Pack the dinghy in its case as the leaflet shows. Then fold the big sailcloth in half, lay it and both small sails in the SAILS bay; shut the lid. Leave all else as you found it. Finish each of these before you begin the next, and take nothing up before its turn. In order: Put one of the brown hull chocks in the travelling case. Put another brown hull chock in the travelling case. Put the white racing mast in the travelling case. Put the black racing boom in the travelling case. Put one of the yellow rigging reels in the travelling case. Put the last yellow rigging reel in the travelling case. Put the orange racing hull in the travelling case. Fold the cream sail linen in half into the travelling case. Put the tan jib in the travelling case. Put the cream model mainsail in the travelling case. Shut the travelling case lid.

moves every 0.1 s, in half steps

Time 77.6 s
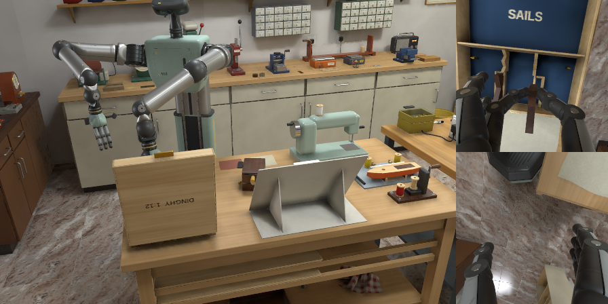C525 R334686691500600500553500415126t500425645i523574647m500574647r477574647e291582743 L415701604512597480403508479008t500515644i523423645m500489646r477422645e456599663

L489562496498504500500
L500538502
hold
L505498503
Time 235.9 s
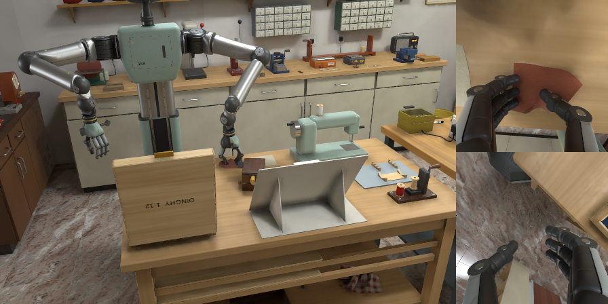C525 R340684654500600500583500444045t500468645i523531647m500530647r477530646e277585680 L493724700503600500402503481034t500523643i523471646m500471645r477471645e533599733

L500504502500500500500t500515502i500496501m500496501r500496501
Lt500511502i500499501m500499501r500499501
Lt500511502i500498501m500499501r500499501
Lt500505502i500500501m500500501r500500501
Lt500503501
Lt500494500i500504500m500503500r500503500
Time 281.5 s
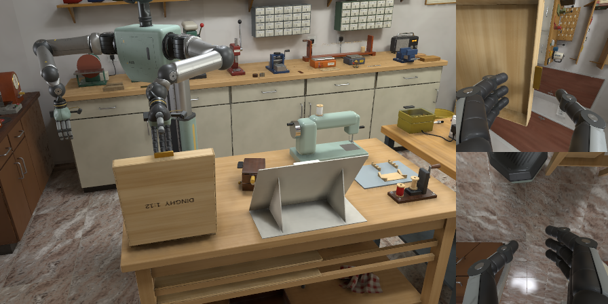C525 R284684714500600500529500404045t500468645i523531647m500530647r477530646e252585774 L440627539518544412509410457079t500549645i523452647m500452646r477452646e487583653

L517532421
L516534423
L512540438
L509544460
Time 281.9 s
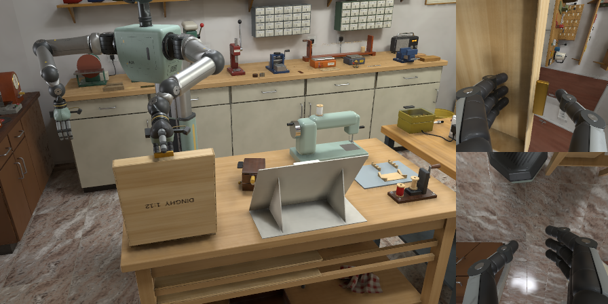C525 R284684713500600500529500404045t500468645i523531647m500530647r477530646e252585774 L444635522518544412509410457079t500549645i523452647m500452646r477452646e477586648

L505546487
L503548505t500499500i500502500m500501500r500501500
L499542521501500502500
L495530531505500502500t500498500i500502500m500502500r500502500
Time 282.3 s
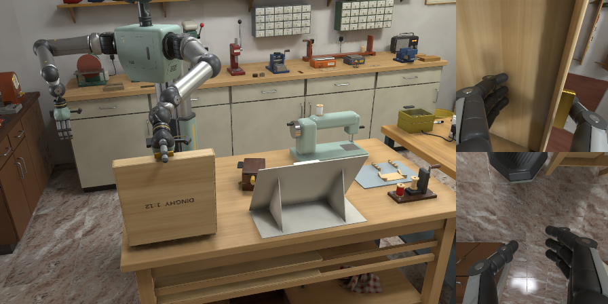C525 R284684714500600500529500404045t500468645i523531647m500530647r477530646e252585774 L443642523518544412510410457083t500554644i523453646m500453646r477453646e475590647

L494522543509502500500t500494501e520494508
L493512554511502499500t500487501i500503500m500503500r500502500
L492502562513502500500t500484502r500502500
L490496567516502501500t500485502i500502500
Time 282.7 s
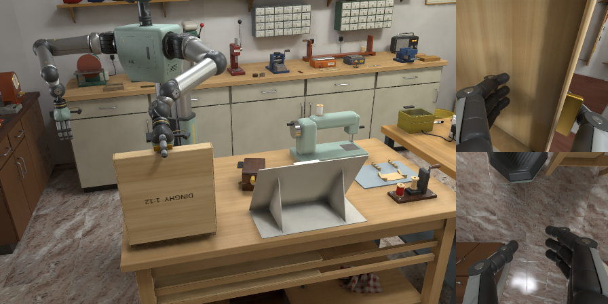C525 R284684714500600500529500404045t500468645i523531647m500530647r477530646e252585774 L442642531517550415510413451084t500557643i523455646m500455646r477454646e481587650

L487480573517500503500
L484478586520500504500i500501500m500501500r500501500
L484476590522500505500t500496500m500501500r500502500
L484480590527500505500i500501500
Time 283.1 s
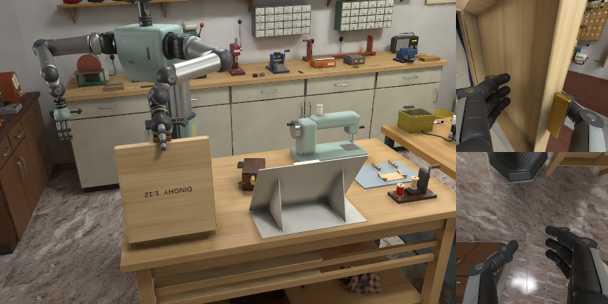C525 R284684713500600500529500404045t500468645i523531647m500530647r477530646e252585774 L438639550514563424512422438072t500545645i523456646m500456646r477456646e487584652

L484486590534498506500t500495500i500503500m500503500r500503500
L483492588537498507500t500495500i500504500m500504500r500504500e484474490
L481498589538500506500t500495500i500504500m500504500r500504500e483464493
L484504590537500507500t500495500i500504500m500504500r500504500e488462494
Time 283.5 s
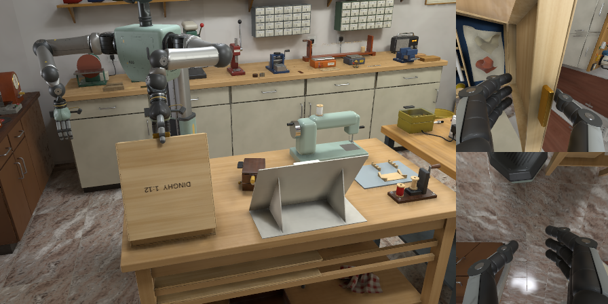C525 R284684713500600500529500404045t500468645i523531647m500530647r477530646e252585774 L434639569511581442515441421064t500541645i523459646m500459646r477459646e486579652

L485510589529500506500t500495500i500504500m500504500r500504500e498464501
L485520587520500504500t500495500i500504500m500504500r500504500e502466504
L486532587512498501500t500495499i500505500m500505500r500504500e503472505
L485536583507500501500t500495499i500505500m500505500r500504500e503474505
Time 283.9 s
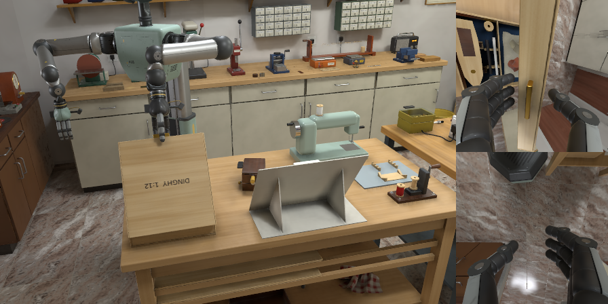C525 R284684714500600500529500404045t500468645i523531647m500530647r477530646e252585774 L431642586508589454517454413056t500537645i523463646m500463646r477463646e488572654

L485544579504500500500t500499500i500501500m500501500r500501500e499478503
L487552573i500501500m500501500r500502500e493478499
L488560566503500501500t500502501r500501500e489486496
L489566559e487508491
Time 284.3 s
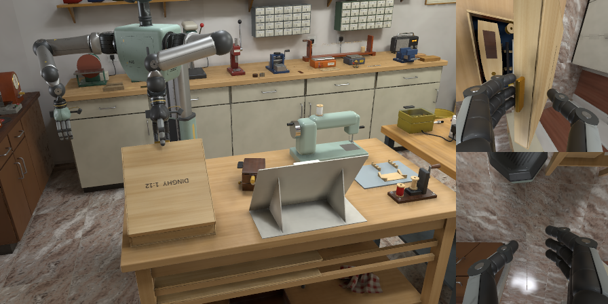C525 R284684714500600500529500404045t500468645i523531647m500530647r477530646e252585774 L428653602508590456518455412052t500535645i523465646m500465646r477465646e487568654

L492572553503500501500e485524487
L492576548
L491576546496500500500
L492576544490500498500
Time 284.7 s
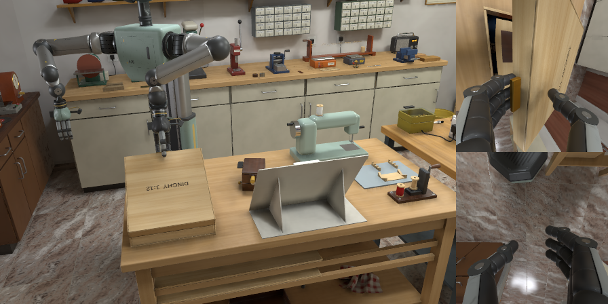C525 R284684714500600500529500404045t500468645i523531647m500530647r477530646e252584774 L425672614509589456518455412053t500536645i523466647m500465647r477465647e484574651

L492580539488500497500r500501500
L492580535487500500500
L494570529488500499500
L497560521490500498500e470550488
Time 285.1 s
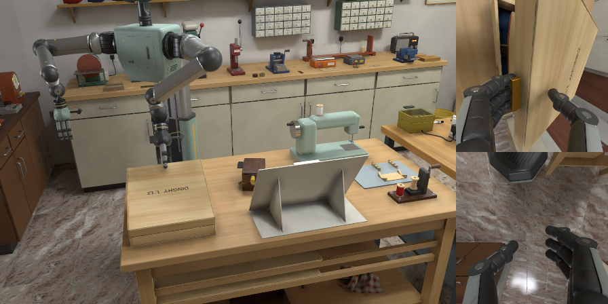C525 R284684714500600500529500404045t500468645i523531647m500530647r477530646e252584774 L424689621511585448517447417053t500536645i523466647m500465647r477466647e475584647

L498550514491500500500r500502500e485550496
L498544514493500499500e486544498
L499540512493500499500e480534496
L500542509493502499500
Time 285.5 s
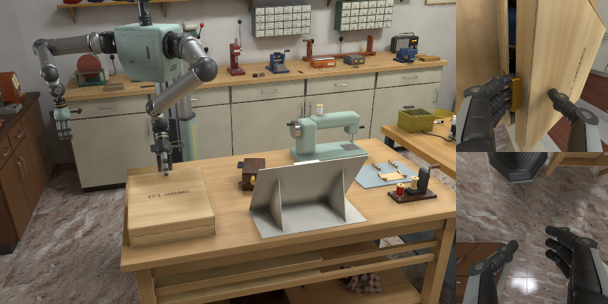C525 R284684714500600500529500404045t500468645i523531647m500530647r477530646e252584774 L423700624512581443516442420053t500536645i523466647m500465647r477466647e470593646

L499542507494502501500e491534504
L498536505494500501500r500501500e495540509
L500522504e499528507
hold
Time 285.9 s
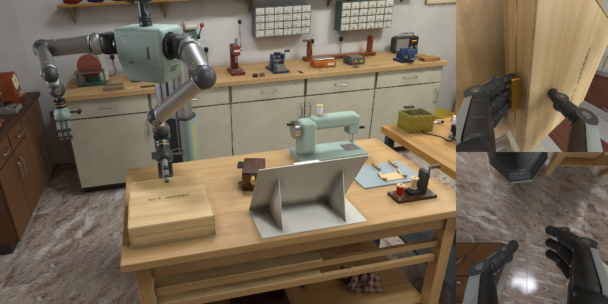C525 R284684714500600500529500404045t500468645i523531647m500530647r477530646e252585774 L423708624512579439515438423053t500536645i523466647m500465647r477466647e469601647

L501496502500500500500
hold
L501498502m500501500
L500498504t500501500i500498500m500499500r500499500
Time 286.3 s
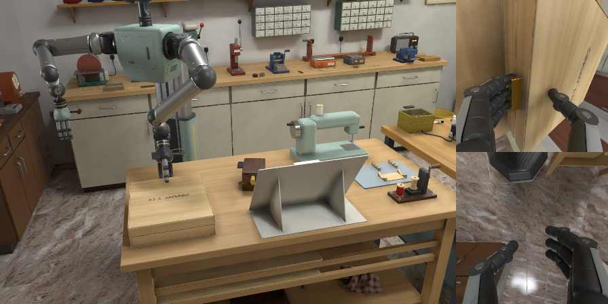C525 R284684714500600500529500404045t500468645i523531647m500530647r477530646e252585774 L423708624512578439515438423053t500536645i523466647m500465647r477466647e469601647

L499498516t500506500i500495500m500495500r500495500
L495498531t500507500i500493500m500493500r500492500
L493492537r500493499
L493480537502498499500i500497500m500497500r500496500
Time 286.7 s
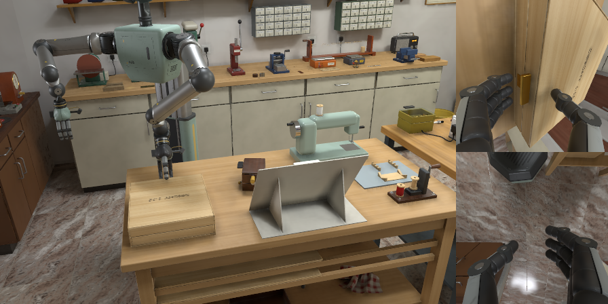C525 R284684714500600500529500404045t500468645i523531647m500530647r477530646e252585774 L422706630512579440515438423065t500542645i523460647m500459647r477459647e467603647

L495458531r500499500e474494488
L494436525501500502500e451448477
L495426522r500501500e420406468
L498428519499500498500e409394473
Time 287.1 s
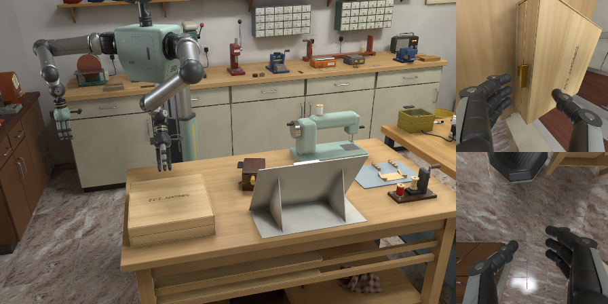C525 R284684714500600500529500404045t500468645i523531647m500530647r477530646e252585774 L420695635510579440516439422066t500543645i523459647m500459647r477458647e457593642

L503454510e440430487
Re503500496 L504482505e477474498
Le495496498
Re501494493
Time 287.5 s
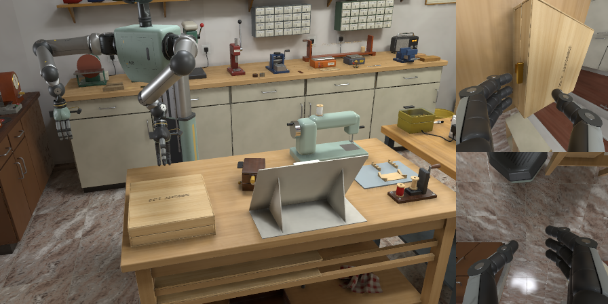C525 R284684713500600500529500404045t500468645i523531647m500530647r477530646e252585774 L420688637511579440516439422066t500543645i523459647m500459647r477459647e450584641

hold
hold
hold
hold
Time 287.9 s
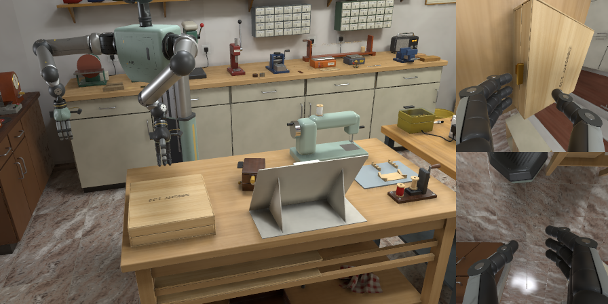C525 R284684714500600500529500404045t500468645i523531647m500530647r477530646e252585774 L420689637512579440516439422066t500543645i523459647m500459647r477459647e449584641

hold
hold
hold
hold
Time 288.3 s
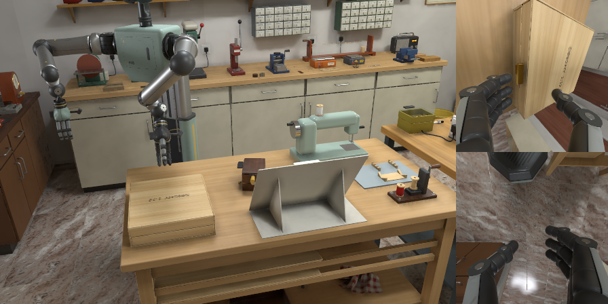C525 R284684714500600500529500404045t500468645i523531647m500530647r477530646e252585774 L420689637512579440516439422066t500543645i523459647m500459647r477459647e449584641

hold
hold
hold
hold
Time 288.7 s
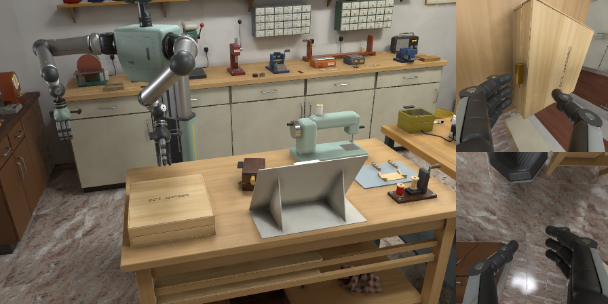C525 R284684714500600500529500404045t500468645i523531647m500530647r477530646e252585774 L420689637512579440516439422066t500543645i523459647m500459647r477459647e449584641

done
